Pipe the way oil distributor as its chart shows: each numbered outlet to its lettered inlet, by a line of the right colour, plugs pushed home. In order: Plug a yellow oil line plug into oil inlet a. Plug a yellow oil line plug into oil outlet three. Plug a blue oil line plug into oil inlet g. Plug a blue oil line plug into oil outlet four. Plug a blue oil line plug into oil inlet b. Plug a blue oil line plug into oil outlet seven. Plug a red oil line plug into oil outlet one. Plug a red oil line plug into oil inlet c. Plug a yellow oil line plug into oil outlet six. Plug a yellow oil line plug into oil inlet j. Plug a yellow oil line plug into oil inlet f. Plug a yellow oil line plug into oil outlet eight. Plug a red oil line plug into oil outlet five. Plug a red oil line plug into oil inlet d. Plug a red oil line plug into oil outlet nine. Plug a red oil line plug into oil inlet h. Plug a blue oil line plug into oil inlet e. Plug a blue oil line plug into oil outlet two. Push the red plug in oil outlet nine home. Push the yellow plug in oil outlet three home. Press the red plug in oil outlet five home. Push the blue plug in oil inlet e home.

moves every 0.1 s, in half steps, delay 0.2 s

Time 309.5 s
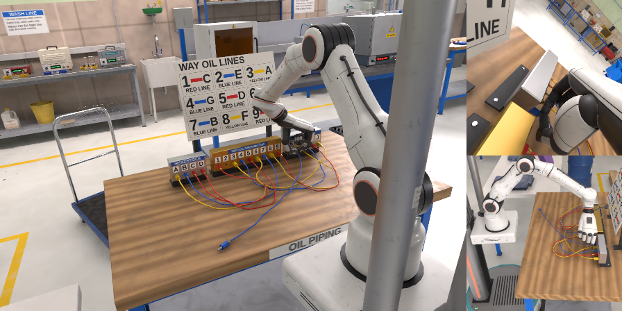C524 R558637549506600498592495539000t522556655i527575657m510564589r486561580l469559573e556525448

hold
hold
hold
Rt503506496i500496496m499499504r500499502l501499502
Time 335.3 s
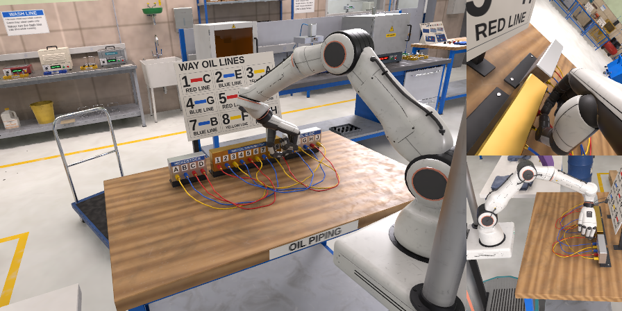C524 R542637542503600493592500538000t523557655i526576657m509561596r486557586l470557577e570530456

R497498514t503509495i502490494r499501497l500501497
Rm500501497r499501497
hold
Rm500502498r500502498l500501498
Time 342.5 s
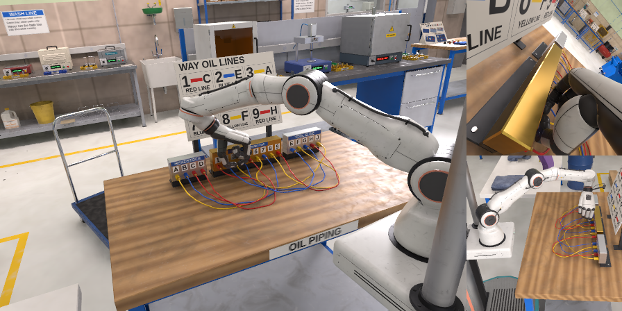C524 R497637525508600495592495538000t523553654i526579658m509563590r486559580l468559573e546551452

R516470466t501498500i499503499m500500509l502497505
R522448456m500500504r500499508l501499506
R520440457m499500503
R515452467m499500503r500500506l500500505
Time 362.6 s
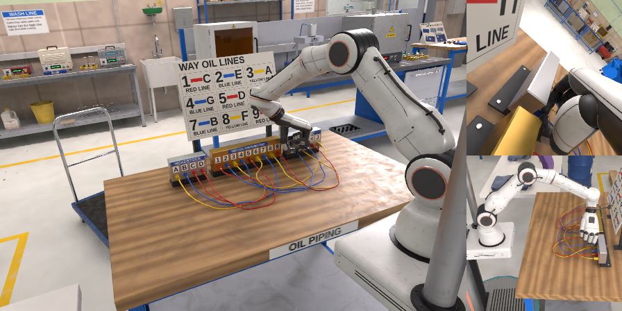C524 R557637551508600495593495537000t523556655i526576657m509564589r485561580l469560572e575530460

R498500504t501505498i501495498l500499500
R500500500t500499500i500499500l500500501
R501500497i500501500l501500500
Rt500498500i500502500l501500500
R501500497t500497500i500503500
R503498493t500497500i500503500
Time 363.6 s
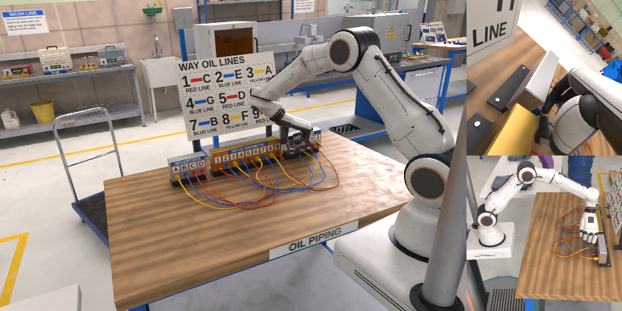C524 R558636548508600495592495538001t523551655i526583657m509563593r486559582l469558574e576526457

R518446460i500499500r500500506l500500504
R513464475m500499505l500500502
R507482489m500500503r500500503l500500503
hold
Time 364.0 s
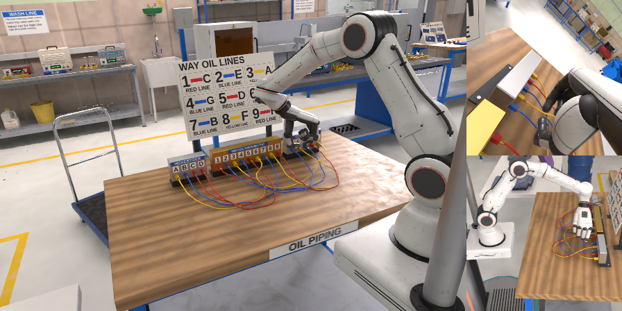C524 R561626540507600496592495538003t524550655i525585657m509562603r486557591l469556581e581518448

Rl501500502
Rm500500501
R501498497t500497500i500502500
R495496492t500491500i499508500
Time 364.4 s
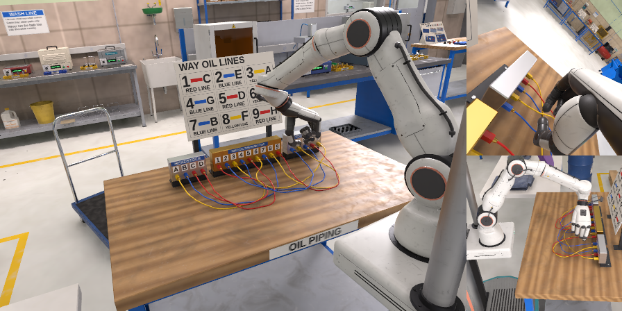C524 R562625539508600495592495538003t524550655i525585657m509562605r486557593l470556584e581518448

R487490482t499486500i498513499
R474482469501500502500t498484503i497516503
R461476454502500503500t495486510i497511508
R450470439502500503500t496491509
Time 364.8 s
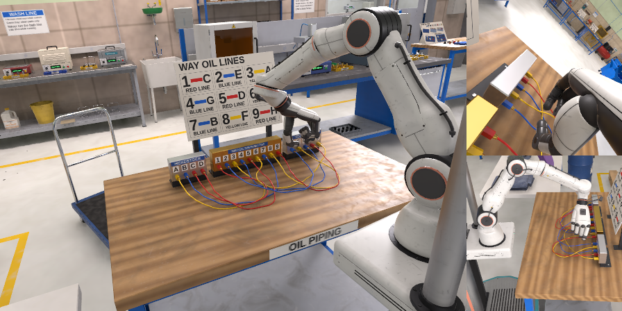C524 R559623537508600495592495538019t524539655i524595657m509562605r486557593l470556584e581517446

R439464430502500503500i499505506
R433460424502500506500t499499502
R432460422502500506500
R436462425500500504500
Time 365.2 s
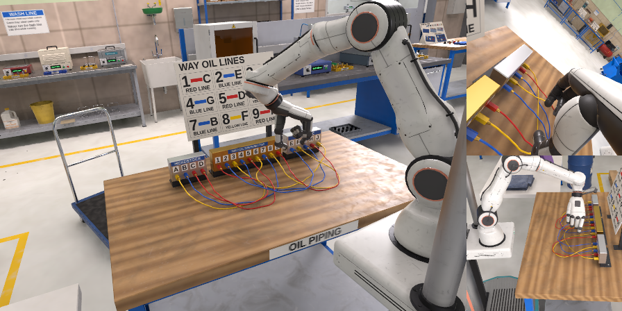C524 R547617523505600498592496538036t519527664i521606666m509562605r486557593l470556584e580513437

R438464428500500504500t502499500
R443466436500500504500
R455472448500500504500
R471482466
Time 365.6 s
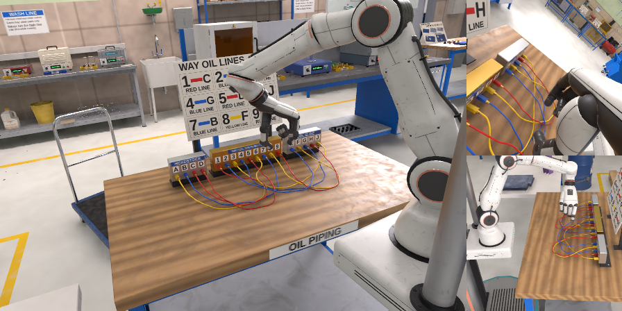C524 R532609507502600500592498538037t520527665i521607667m509562605r486557593l470556584e579511429

R484488479
R494494490
hold
hold
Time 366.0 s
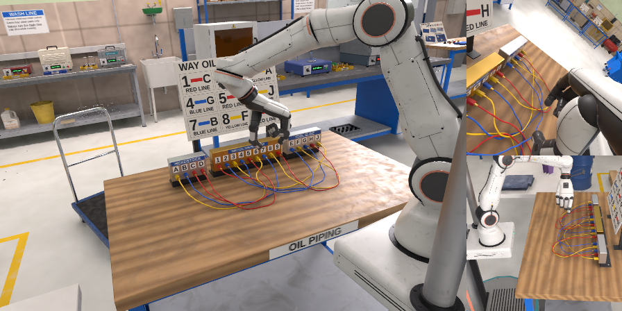C524 R526605500500600501592499538037t521526665i521607667m509562605r486557593l470556584e578510427

hold
R503498501
hold
R503498501
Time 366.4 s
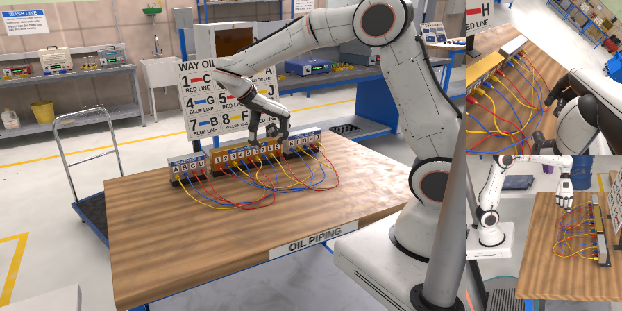C524 R525605500500600500592500538037t521526665i521607667m509562605r486557593l470556584e578510427

R503498501
R503498501
hold
hold
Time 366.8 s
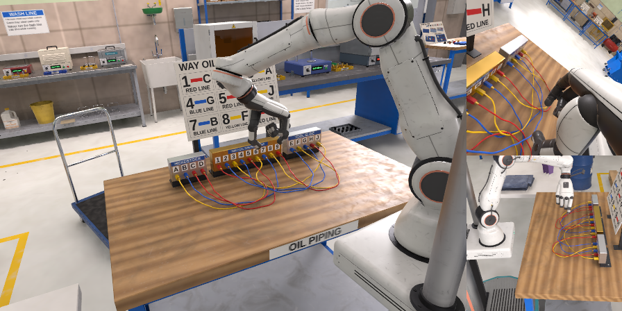C524 R525605500500600500592500538037t521526665i521607667m509562605r486557593l470556584e578510428

hold
hold
hold
hold
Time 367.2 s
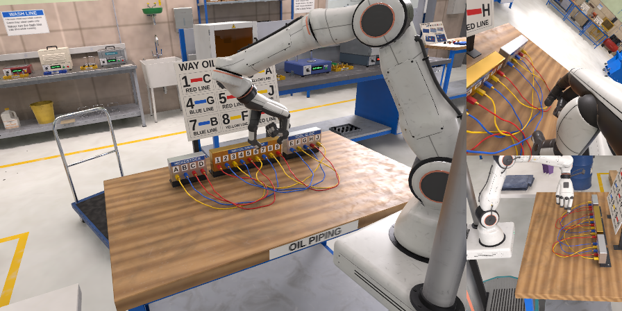C524 R525605500500600500592500538037t521526665i521607667m509562605r486557593l470556584e578510428

done
